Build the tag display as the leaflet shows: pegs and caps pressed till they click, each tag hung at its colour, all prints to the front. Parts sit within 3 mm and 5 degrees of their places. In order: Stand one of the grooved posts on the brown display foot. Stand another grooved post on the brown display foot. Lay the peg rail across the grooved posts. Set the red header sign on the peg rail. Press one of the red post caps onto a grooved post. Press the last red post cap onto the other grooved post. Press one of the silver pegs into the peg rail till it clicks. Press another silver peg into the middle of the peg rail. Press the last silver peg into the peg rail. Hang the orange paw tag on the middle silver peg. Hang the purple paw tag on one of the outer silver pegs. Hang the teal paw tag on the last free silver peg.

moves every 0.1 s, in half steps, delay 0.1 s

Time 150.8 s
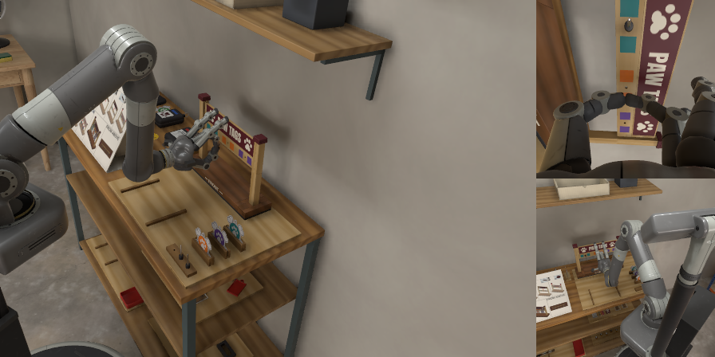C535 R476692562579501561501400501000t500488657i530612667m500508660r470610668e427596494

Ri500501499
hold
R500498496502500501500i500502498m500499499r500501500
R503494488501500505500t500498500i500505496m500503500r500505497
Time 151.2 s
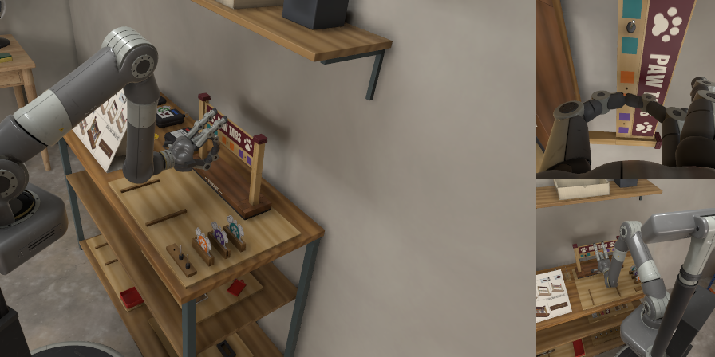C535 R475692562580501561500400501000t500488657i530612667m500508660r470610668e428596494

R506488475504500512500t500493500i500510492m500508500r500511492
R506484459508502526500t500491500i500511491m500510500r500512490
R508484449513506541500i500508493r500509492
R507484441517508553500t500496500
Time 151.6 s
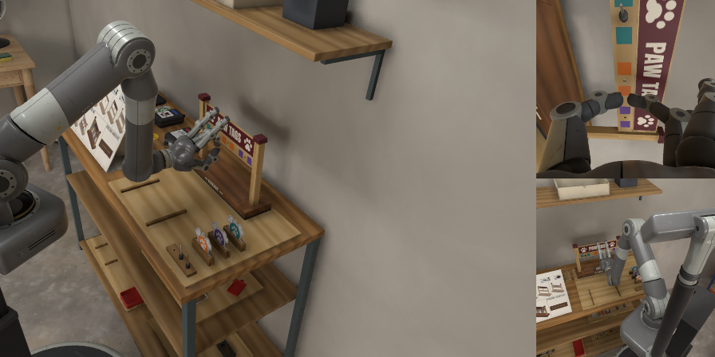C535 R477690555580509560515401496012t500481657i530622659m500516660r470621660e425586485

R508488437518512562500t500499500
R505492438519516565500
R503494441518518562500
R500498442516524563500
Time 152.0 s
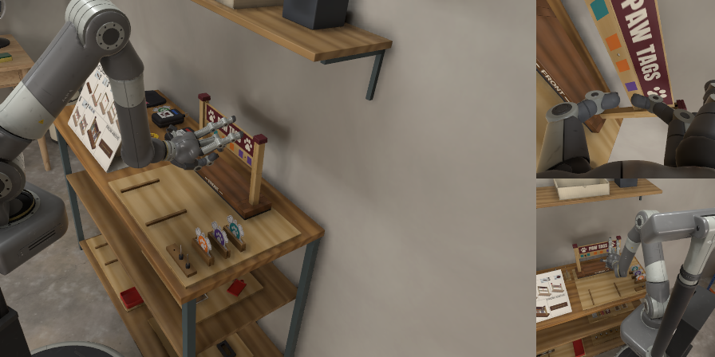C535 R478688541575536555555420478016t500479657i530624657m500518660r470624657e414569468

R501500440515528565500
R496502437514532562500
R495506434511538563500
R495510434509542562500
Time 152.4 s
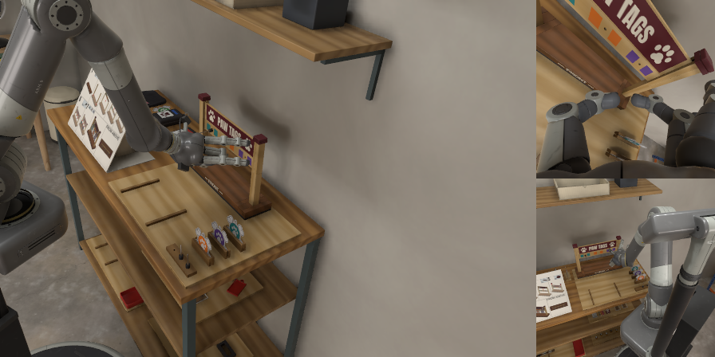C535 R477689527563563546577456454016t500479657i530624657m500519660r470624657e401560455

R493512430506544560500
R492512439505540550500
R492508460503528534500
R494508471500520523500
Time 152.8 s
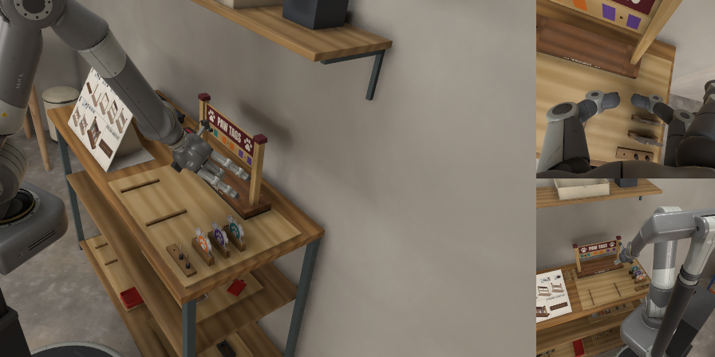C535 R475691514546582533570490429016t500479657i530624657m500519660r470624657e394557454

R495508474498518520500
R496508472498520520500
R495510466497524521500e493502524
R490518447495536532500e500504523
